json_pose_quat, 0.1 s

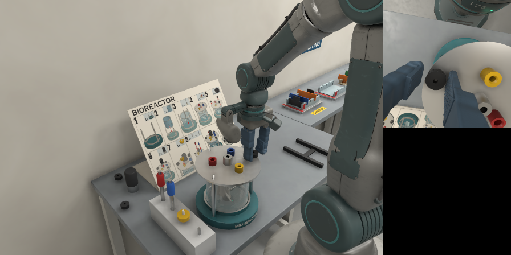R 344 -96 185, 0 0 -100, 15 99 0, 36. Base. Camera -100 491 698, 67 -56 -49, -66 -75 -4
{"arm": {"position": [0.344, -0.096, 0.185], "rotation": [0.002, 0.076, 0.997, 0.000], "gripper": 0.036}, "base": [0.000, 0.000, 0.000]}

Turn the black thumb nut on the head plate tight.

{"arm": {"position": [0.335, -0.097, 0.185], "rotation": [0.001, -0.180, 0.984, 0.002]}}
